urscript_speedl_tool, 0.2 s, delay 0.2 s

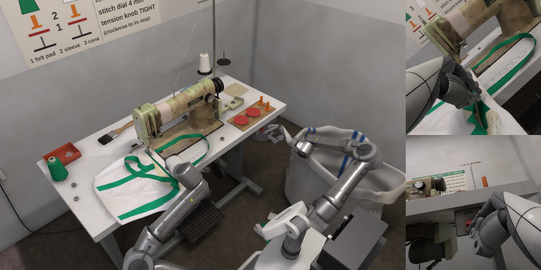R 301 1113 1270, -96 21 17, -5 -75 66, 0, tips 23 48 86, 19 48 133, 7 47 80, -11 44 71. L -150 973 868, -15 95 28, 46 32 -83, 0, tips 18 -45 134, 26 -56 135, 7 -54 135, -11 -45 65. Base. Camera 1776, -2 66 75, 100 4 0

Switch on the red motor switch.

speedl(in_tool([0.008, 0.012, -0.003, 0.00, 0.00, 0.00]), a=5) # right
rq_move(255) # right
set_thumb([0.000, 0.000, 0.000]) # right
set_index([0.000, 0.000, 0.000]) # right
set_middle([0.000, 0.000, 0.000]) # right
set_ring([0.000, 0.000, 0.000]) # right
speedl(in_tool([-0.002, 0.002, 0.001, 0.00, 0.00, 0.00]), a=5) # left
rq_move(255) # left
set_thumb([0.000, 0.000, 0.000]) # left
set_index([0.000, 0.000, 0.000]) # left
set_middle([0.000, 0.000, 0.000]) # left
set_ring([0.000, 0.000, 0.000]) # left
set_base([0.000, 0.000, 0.00])
